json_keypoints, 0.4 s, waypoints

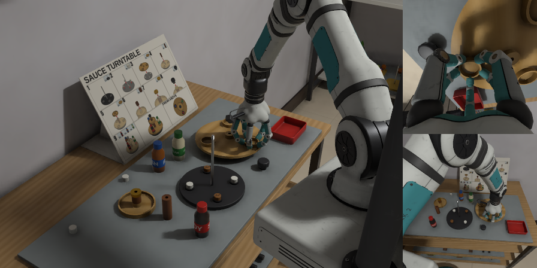R 562 -257 58, 0 1 -100, 52 -85 -1, 41, tips 0 -26 145, 26 -7 145, 16 24 145, -17 25 146, -27 -8 145. Base. Camera -256 758 931, 60 -58 -55, -70 -72 0
{"arm": {"points": [562.4, -257.5, 177.9, 546.4, -230.8, 58.1, 578.1, -282.7, 57.7], "thumb": [0.0, -26.3, 145.1], "index": [25.5, -7.5, 145.2], "middle": [16.4, 23.7, 145.5], "ring": [-17.1, 24.9, 145.7], "little": [-27.4, -8.5, 145.4]}, "base": [0.0, 0.0, 0.000]}

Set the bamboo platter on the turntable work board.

{"arm": {"points": [563.8, -258.2, 156.5, 552.3, -238.3, 36.5, 576.3, -277.6, 36.5], "thumb": [0.0, -18.2, 141.1], "index": [15.5, -4.5, 140.2], "middle": [9.4, 13.7, 140.5], "ring": [-11.1, 13.9, 140.7], "little": [-16.4, -3.4, 140.4]}, "base": [-0.1, -0.2, 0.000]}
